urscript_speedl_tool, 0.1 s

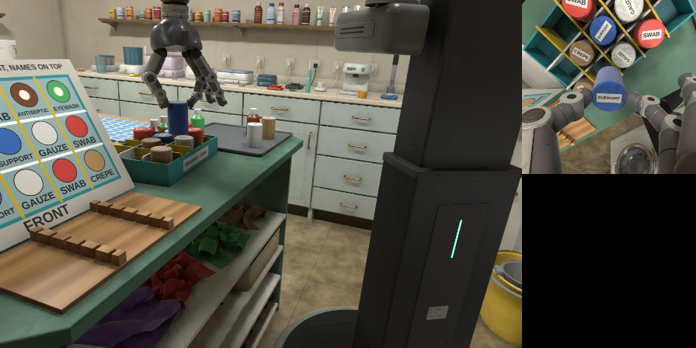R -193 125 883, 1 100 0, 86 -1 51, 42, tips 0 -34 175, 30 98 175, 0 32 177, -30 103 173. Base. Camera 1109, 2 33 95, 100 -5 0

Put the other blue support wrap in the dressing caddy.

speedl(in_tool([-0.008, -0.038, 0.065, 0.00, 0.00, 0.00]), a=5)
rq_move(209)
set_thumb([0.000, 0.000, 0.000])
set_index([0.000, 0.000, 0.000])
set_middle([0.000, 0.000, 0.000])
set_ring([0.000, 0.000, 0.000])
set_base([0.000, 0.000, 0.00])
